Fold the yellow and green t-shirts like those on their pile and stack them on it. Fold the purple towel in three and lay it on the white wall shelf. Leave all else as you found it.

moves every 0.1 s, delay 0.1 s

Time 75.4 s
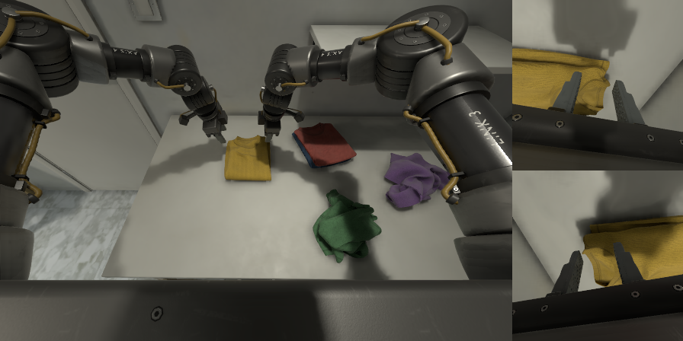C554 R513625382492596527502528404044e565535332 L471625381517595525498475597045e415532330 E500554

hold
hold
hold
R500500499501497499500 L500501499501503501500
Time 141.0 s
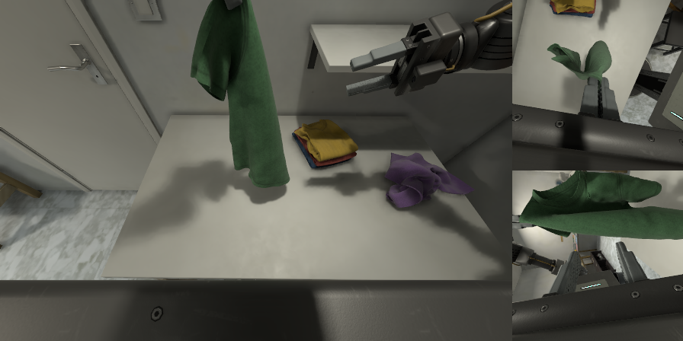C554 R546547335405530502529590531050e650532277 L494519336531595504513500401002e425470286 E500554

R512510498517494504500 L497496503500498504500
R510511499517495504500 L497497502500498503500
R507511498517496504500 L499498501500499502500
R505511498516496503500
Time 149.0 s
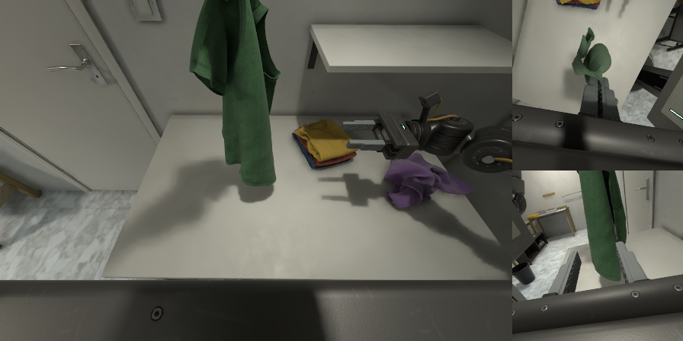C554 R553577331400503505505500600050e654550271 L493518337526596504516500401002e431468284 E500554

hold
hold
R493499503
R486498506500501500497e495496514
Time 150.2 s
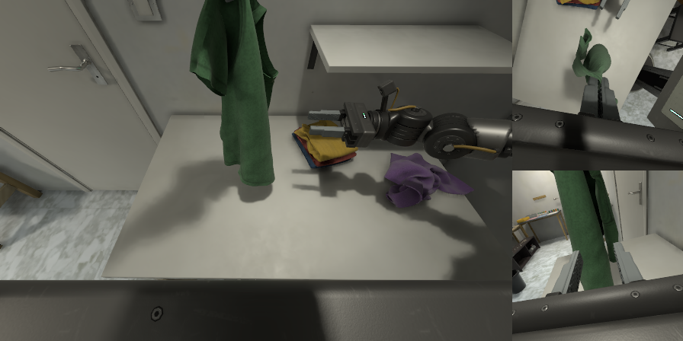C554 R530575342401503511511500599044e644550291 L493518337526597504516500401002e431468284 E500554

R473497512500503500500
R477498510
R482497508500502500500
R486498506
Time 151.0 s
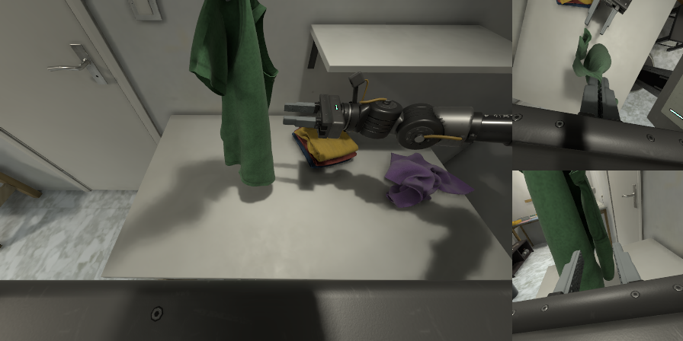C554 R519573347401504515515500599041e636548301 L493518337526597504516500401002e431468284 E500554

hold
hold
hold
hold
hold
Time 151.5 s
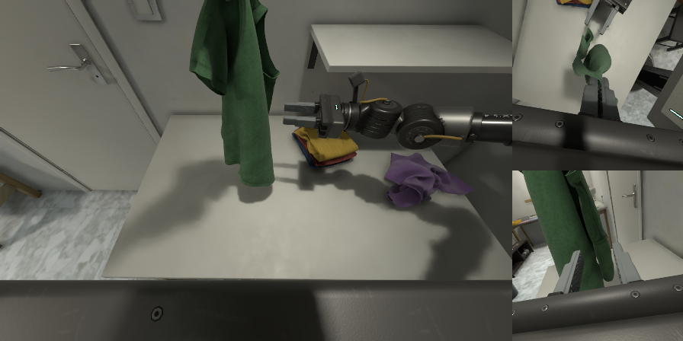C554 R519573347401504515515500599041e636548301 L493518337526596504516500401002e431468284 E500554

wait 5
R499499500
R496499502
R491498504
R487498506
R485498506
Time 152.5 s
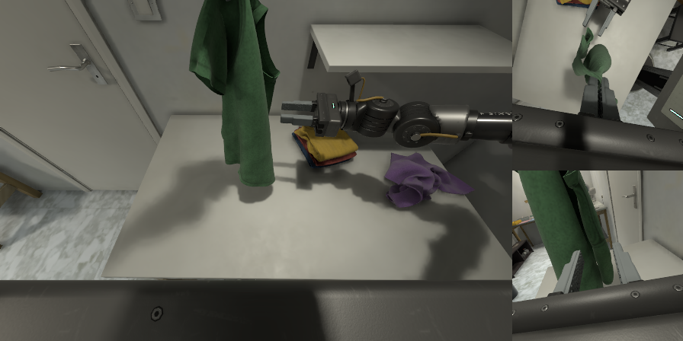C554 R516573348401504515515500599041e634548304 L493518337526597504516500401002e431468284 E500554

R484499505
R484499504
R483499503
R483500502
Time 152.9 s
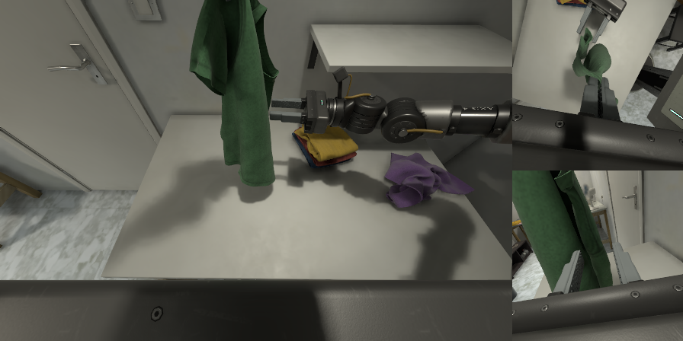C554 R509572350401504515515500599041e629549309 L493518337526597504516500401002e431468284 E500554

R484500501e488498510
R488500501
R493499500
R498500500
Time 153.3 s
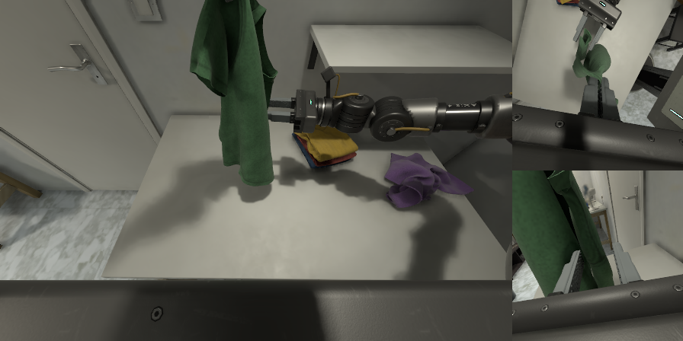C554 R504573351401504515515500599041e625549312 L493518337526596504516500401002e431468284 E500554

R500500500
R500500500500501500489
R500500500
hold
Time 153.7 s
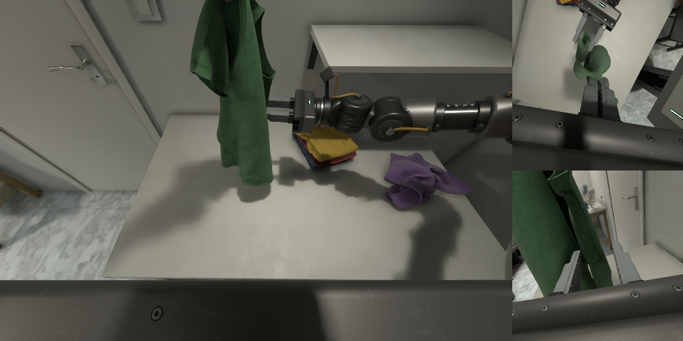C554 R504573351401504516516500599039e625549312 L493518337526596504516500401002e431468284 E500554

hold
R500500499500499500490
hold
hold
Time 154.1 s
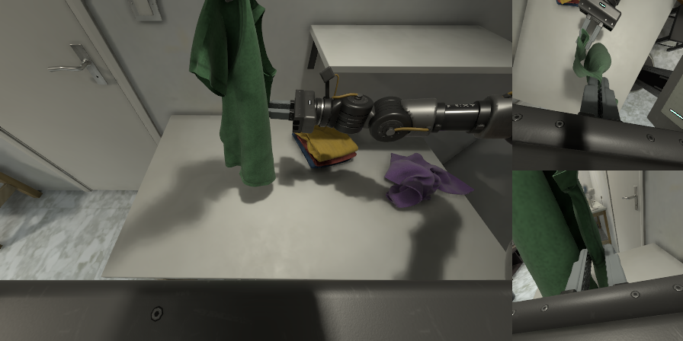C554 R504573351401504515515500599020e625549312 L493518337526596504516500401002e431468284 E500554

hold
hold
hold
hold
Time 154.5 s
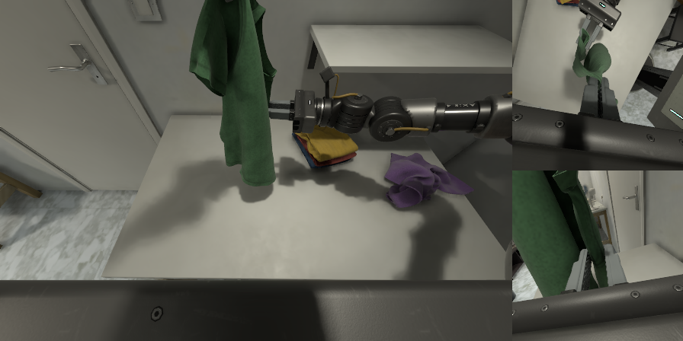C554 R504573351401504515515500599020e625549312 L493518337526596504516500401002e431468284 E500554

hold
hold
hold
hold
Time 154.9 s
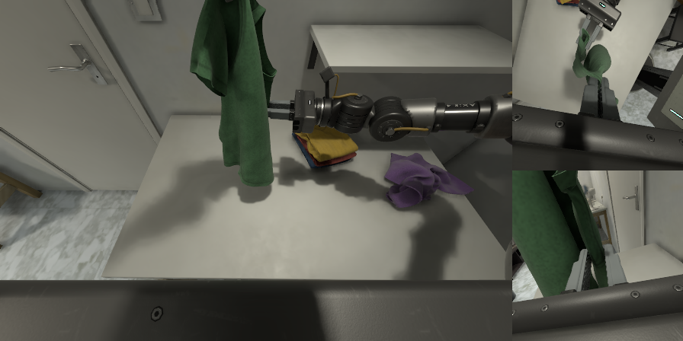C554 R504573351401504515515500599020e625549312 L493518337526596504516500401002e431468284 E500554

hold
hold
hold
hold
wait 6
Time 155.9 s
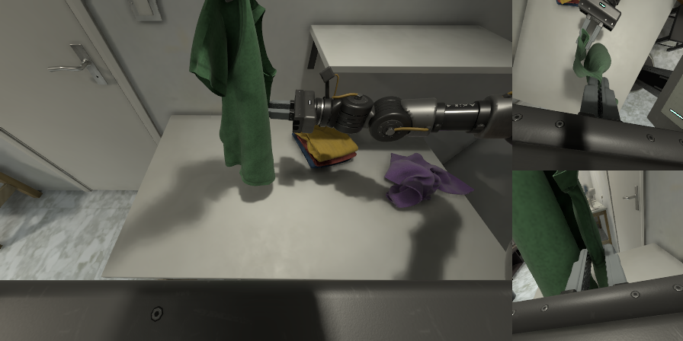C554 R504573351401504515515500599020e625549312 L493518337526596504516500401002e431468284 E500554

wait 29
R500500500500500500490
hold
hold
hold
hold
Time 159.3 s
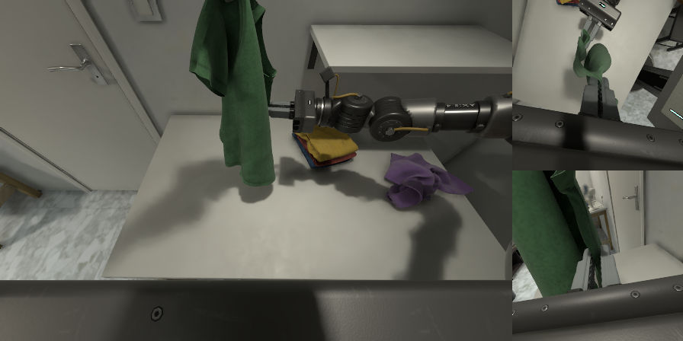C554 R504573351401504515515500599010e625549312 L493518337526596504516500401002e431468284 E500554

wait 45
R500500500500500500495
R500500500500500500495
R500500500500500500495
hold
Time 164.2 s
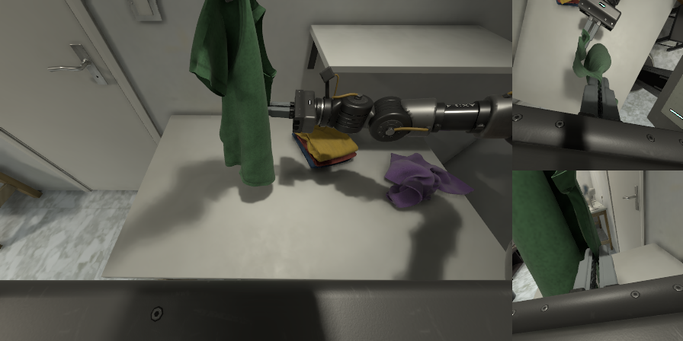C554 R504573351401504515515500599003e625549312 L493518337526596504516500401002e431468284 E500554

hold
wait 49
R501495499501500496500 L495499501501501500500
R503489498501499492500 L490499503502503500500
R504484497501497489500 L485499504503504499500
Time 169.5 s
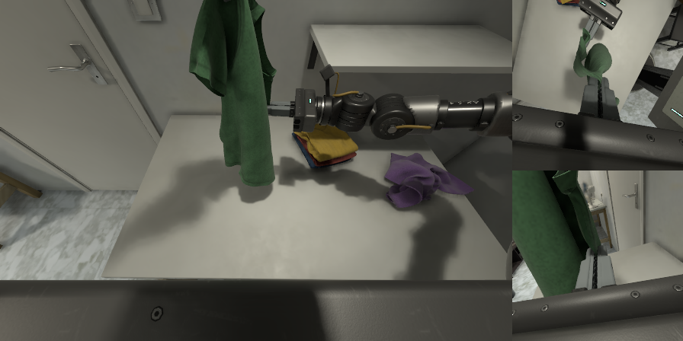C554 R504571351401509514514499599003e626545311 L491518338526596505514501401002e429468283 E500554

R504482497501496487500 L482498504503505499500
R504480497502496485500 L480498506504505499500
R505479497502496484500 L480498506505506499500
R506478496502496483500e492452490 L480498507505506499500
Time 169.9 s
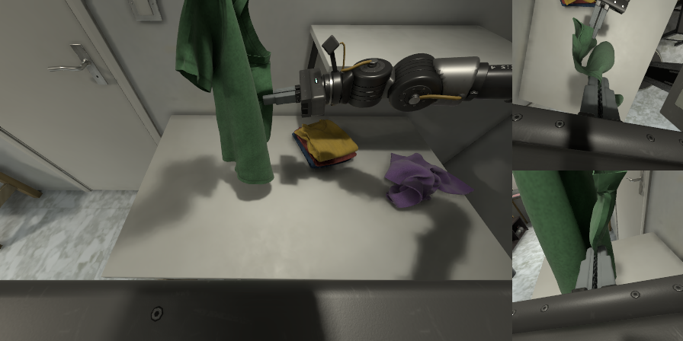C554 R506563349404528509508495600003e625529308 L484518340528596508506507400002e422468282 E500554

R506477496502496483500 L479498506504505499500
R506476497503497483500 L479499507504504498500
R507477498503498484500 L480499507505504498500
R507478499503499484500 L483500507505504498500
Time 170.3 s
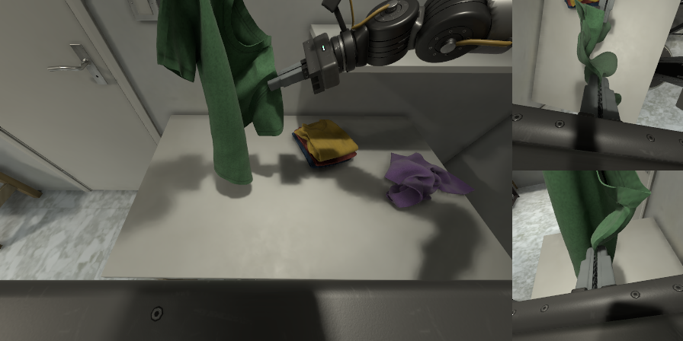C554 R509553348413549507502490599003e621511304 L476517343531594512500513401002e415469281 E500554

R508477501504500484500 L484501508505503498500e480506502
R509476503506501484500 L484504510506501498500
R509475505507503484500 L483506512506501497500
R510474507507504484500 L483508513507501497500
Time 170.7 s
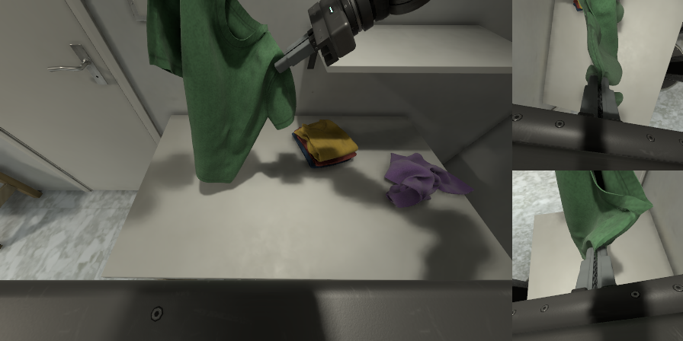C554 R513544349426566512501483598003e614495297 L469519347534592518497521402002e406472281 E500554

R510473509508504484500 L483509514507501496500
R511475510508504484500 L485509514507500496500
R511476511508504485500 L486509514507500496500
R510478510508505486500 L487509513507500497500
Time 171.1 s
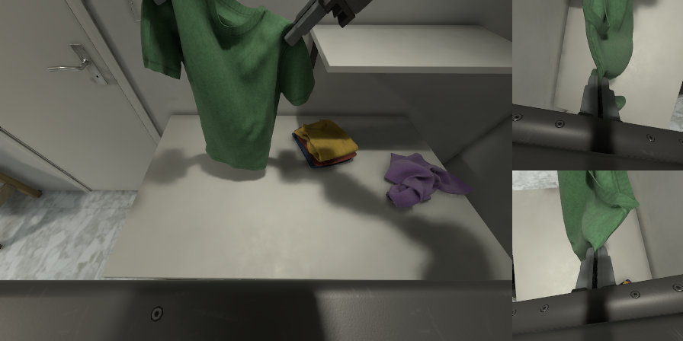C554 R518533353443579524501472596003e605482290 L463522353540588527498530405002e396477282 E500554

R509479509508504488500 L489508511506500497500
R507483507506503490500 L491507509505500498500
R506488506504502492500e485490494 L494505507504500498500
R504494504 L497503504
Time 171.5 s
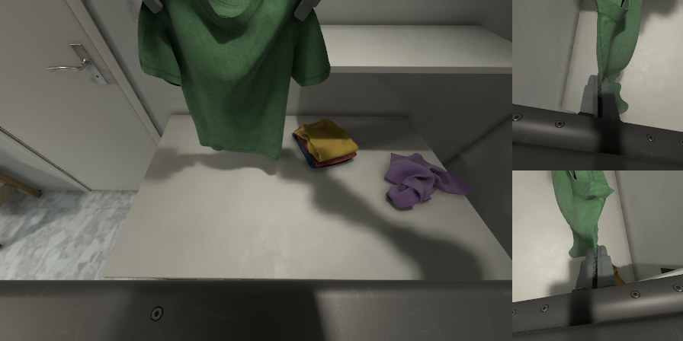C554 R521526357457584533501463593003e596474285 L459525357543584533499537407002e390481283 E500554

R502498501501501499500
R501500500
hold
hold
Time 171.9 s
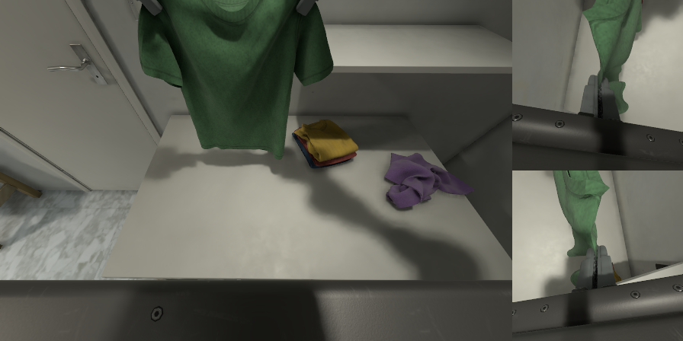C554 R521526357458584534501463593003e595474285 L459526357543584534499538407002e389481283 E500554

hold
hold
hold
hold
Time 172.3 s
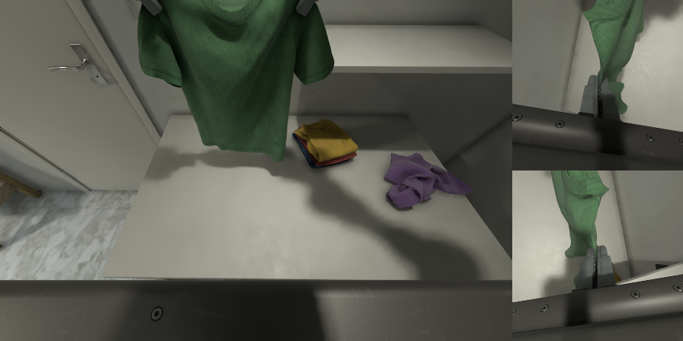C554 R521526357458584534501463593003e596474285 L459526357543584534499538407002e389481283 E500554

hold
hold
hold
hold
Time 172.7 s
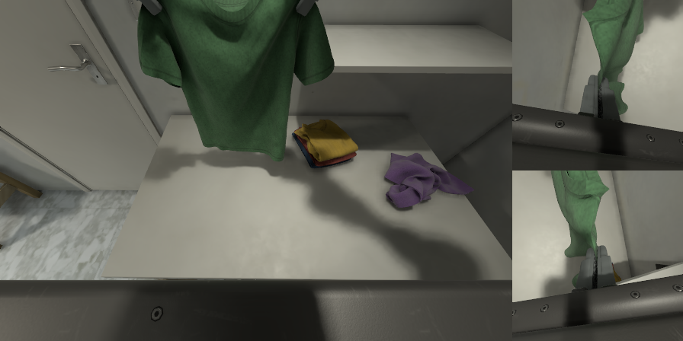C554 R521526357458584534501463593003e596474285 L459526357543584534499538407002e389481283 E500554

hold
hold
hold
hold
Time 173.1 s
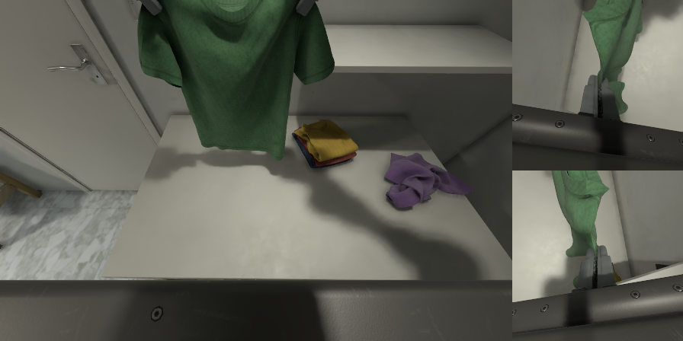C554 R521526357458584534501463593003e596474285 L459526357543584534499538407002e389481283 E500554

hold
hold
R500501507502499498500 L498501507501502502500
R500502514503498496500 L497502514503503504500
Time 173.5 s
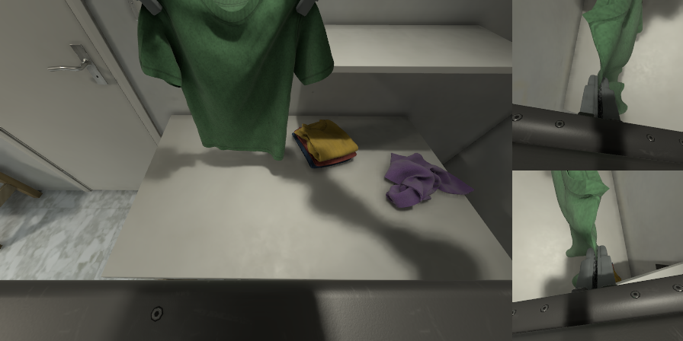C554 R521526358458584535501462592003e595474285 L458526358542584534498538408002e390481283 E500554

R499503521504496495500 L496503521505503505500
R498503525505496494500e483502512 L496503525506504506500
R498504527506496493500e482504515 L495504528506504507500e513503516
R498504528507495493500e480504515 L495504529506505507500
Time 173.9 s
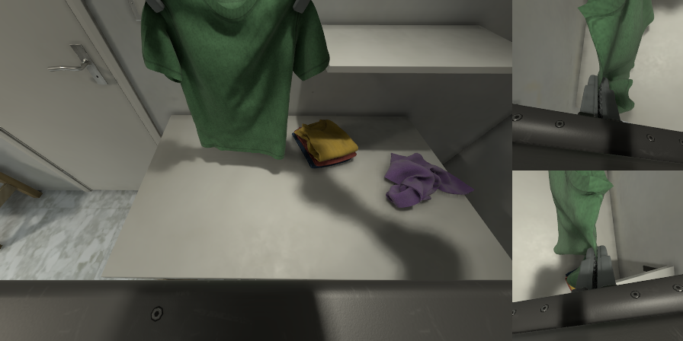C554 R520527367464585538492456590003e588475290 L457527368537585538490544411002e395480288 E500554

R498504530507495493500 L495504529506505507500
R498504530507496493500 L495504529507504507500
R499504528507497494500 L496504528507503506500
R499505527506497494500 L496505528507503505500
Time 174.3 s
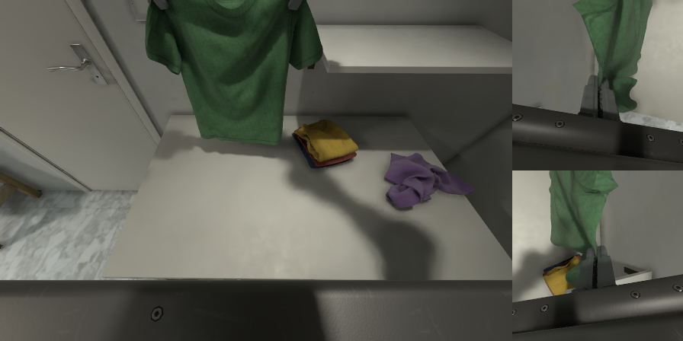C554 R520529379469584544482449584003e579476295 L455529380532584543480550416002e402481293 E500554

R499506528507497495500e485511516 L497506528507503505500
R499507529507498495500e487512516 L496507530507502505500
R500508530508499495500e488513516 L497508530508501505500e508511517
R500508530508499495500e489514517 L497508530508501504500
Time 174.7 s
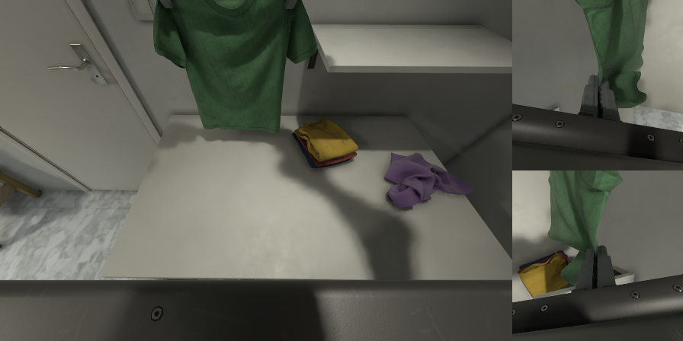C554 R520532391474582551475443579003e573481301 L453532392528582550473557422002e406484299 E500554

R499508528507499496500 L497508527508501504500
R499507525507499497500 L498507526507501504500
R500506520506499497500 L499506521506501503500
R501504515505499498500 L499504515505501502500
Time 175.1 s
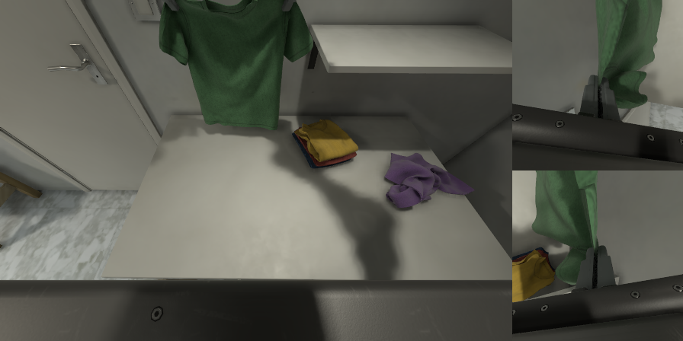C554 R520536403478578558470438572003e569486307 L452535404524578558469563429002e409488305 E500554

R500502508 L499502508
hold
hold
hold
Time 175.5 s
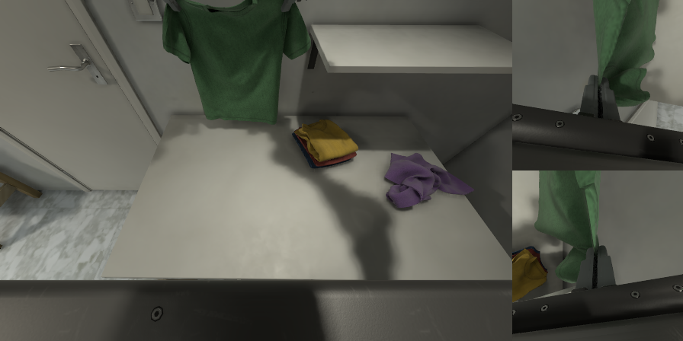C554 R519536404478577559470437571003e568487308 L452536405524577559468564430002e410489306 E500554

L501499499
R500500500
hold
hold
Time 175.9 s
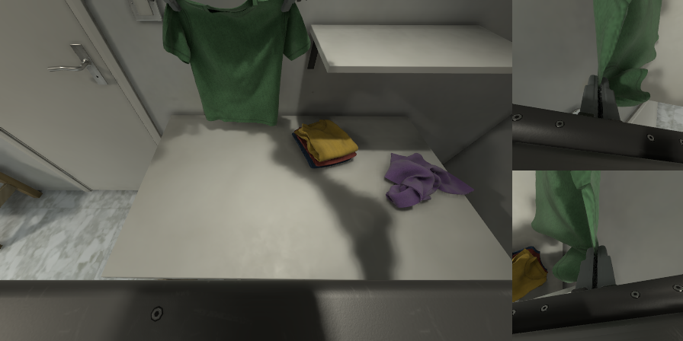C554 R519536404478577559470436571003e568487308 L452536405524577559468564430002e410489306 E500554

hold
hold
hold
hold
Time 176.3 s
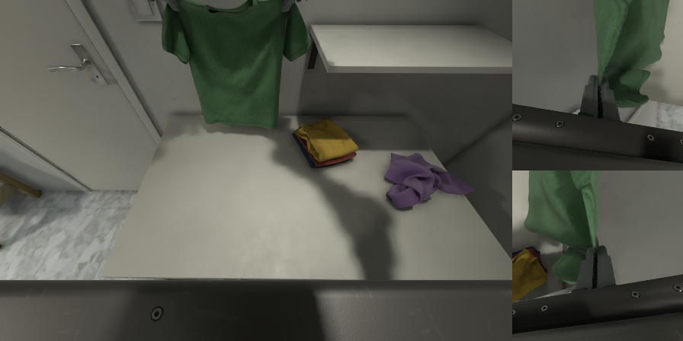C554 R519536404478577559470436571003e568487308 L452536405524577559468564430002e410489306 E500554

hold
hold
hold
hold
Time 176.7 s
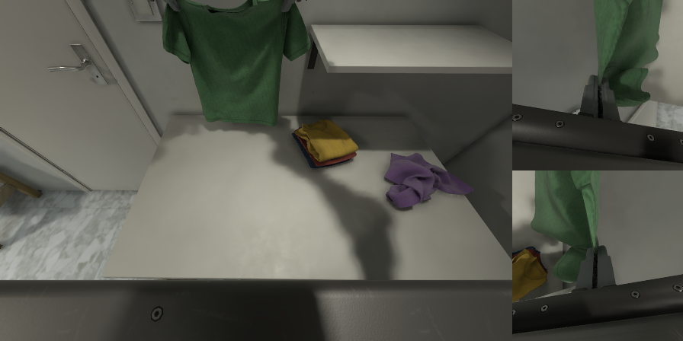C554 R519536404478577559470437571003e568487308 L452536405524577559468564430002e410489306 E500554

hold
hold
hold
hold
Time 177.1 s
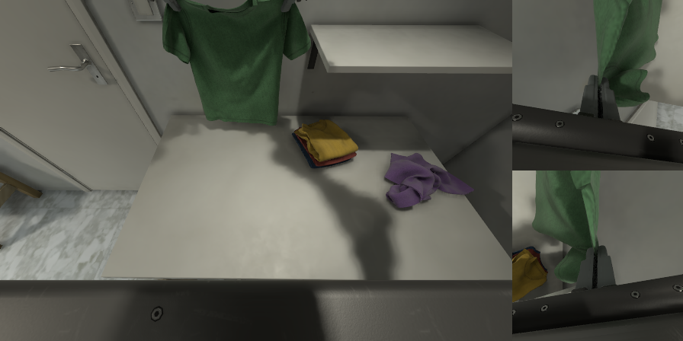C554 R519536404478577559470437571003e568487308 L452536405524577559468564430002e410489306 E500554

hold
hold
hold
hold
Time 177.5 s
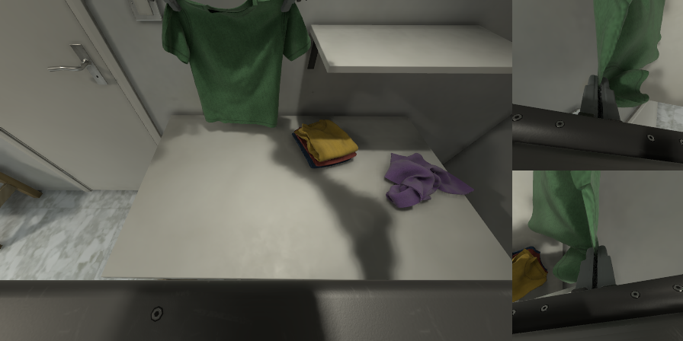C554 R519536404478577559470437571003e568487308 L452536405524577559468564430002e410489306 E500554

hold
hold
hold
hold
